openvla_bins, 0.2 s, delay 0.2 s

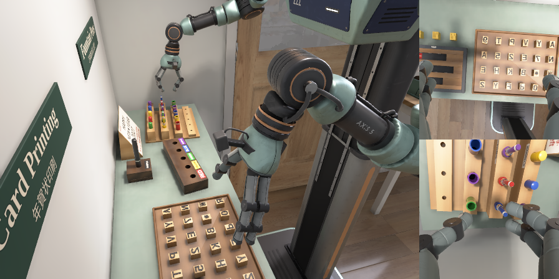R -182 -229 1203, -16 88 46, -91 4 -40, 39, tips 0 -29 145, 12 28 147, -12 28 146. L 36 107 477, -36 82 44, -26 -54 80, 126, tips 0 75 145, 12 -74 147, -12 -74 147. Base. Camera 625, 0 -83 -56

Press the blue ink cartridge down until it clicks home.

134 129 125 126 64 87 79 128 128 128 128 128 128 128 128 128 128 128 128 128 128 128 255 128 128 128 128 128 128 128 128 128 128 128 128
